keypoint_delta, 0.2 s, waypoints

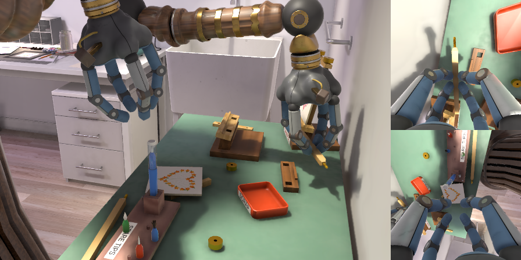R -109 254 708, 24 96 12, -54 3 84, 35, tips 0 -28 179, 28 0 179, 0 27 179, -28 0 179. L 266 379 814, 18 98 -4, -70 9 -71, 19, tips 0 19 178, 20 -1 178, 0 -19 178, -20 1 178. Camera 1283, 0 39 92, 100 -1 0

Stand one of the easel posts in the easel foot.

R468530502488504503493502495t500503499i497500499m500497499r503500499 L477489522536493502510494485t500493497i489502494m500511494r510498495
